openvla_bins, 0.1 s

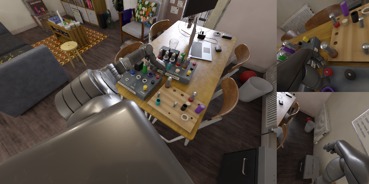R 597 39 111, 0 58 81, 85 -44 31, 96, tips 15 -12 123, 21 106 124, 4 106 125, -13 107 122, -28 104 102. L 150 -132 837, 1 58 81, -99 -8 6, 32, tips 21 -24 124, 23 -72 125, 5 -70 125, -10 -41 59, -22 -41 53. Base. Head 58 54. Camera 1451, 0 -58 -82

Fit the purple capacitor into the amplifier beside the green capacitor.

128 128 128 128 128 128 255 128 128 128 128 128 128 128 128 128 128 128 128 128 128 128 135 127 113 128 128 128 119 127 129 128 128 128 128 128 127 128 128 128 128 128 128 127 128 128 128 128 128
